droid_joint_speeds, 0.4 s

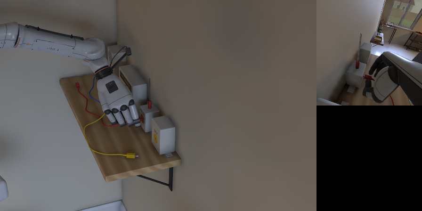R joints 15 13 100 -70 74 108, 604 -305 32, 33 -19 -92, -41 -91 4, 8, tips 24 46 155, 25 88 157, 9 62 105, -14 57 93, -30 55 85. Torso joints 308. Base. Camera -364 -1525 1050, 56 64 -52, 76 -65 1

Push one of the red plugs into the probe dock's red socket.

[0.03, -0.16, 0.21, 0.05, -0.21, -0.05, 0.94, 0.000, 0.000, 0.000, 0.000, 0.000, 0.000, 0.000, 0.000, 0.000, 0.000, 0.000, 0.000, 0.000, 0.000, 0.000, 0.000, 0.000, 0.000, 0.000]
